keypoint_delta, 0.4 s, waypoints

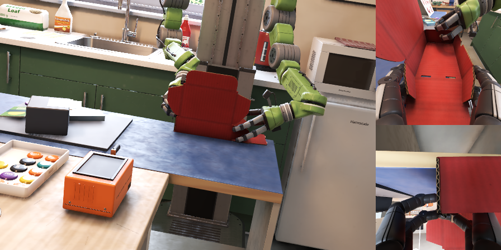R 24 405 1427, -5 53 -85, 100 0 -5, 4, tips 18 -7 129, 18 13 129, -18 6 130, -18 -6 130. L 223 422 1426, -89 45 5, 5 0 100, 126, tips 19 73 146, 18 -72 148, -18 -70 148, -18 70 148. Base. Camera 452, 4 29 96, 99 -14 0

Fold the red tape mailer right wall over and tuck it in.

R499499500506501500497501500t500506496i500488494m500488493r500512493 L500498500502500499498500509t499501501i500502500m500500500r500500501 B500500500
